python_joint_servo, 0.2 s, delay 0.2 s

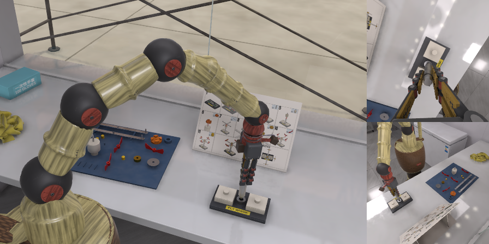R joints 40 31 26 74 1 48 -161, 545 -428 143, 1 1 -100, -86 -51 -1, 23. Torso joints 261. Base. Camera -560 -587 1094, 78 29 -55, 37 -93 4
arm.servo_j([0.700, 0.549, 0.453, 1.298, 0.014, 0.836, -2.812])
arm.gripper.move(0.023)
torso.move(0.261)
base.move(0.000, 0.000, 0.000)

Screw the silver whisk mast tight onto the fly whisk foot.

arm.servo_j([0.699, 0.562, 0.457, 1.293, 0.015, 0.824, -2.812])
arm.gripper.move(0.012)
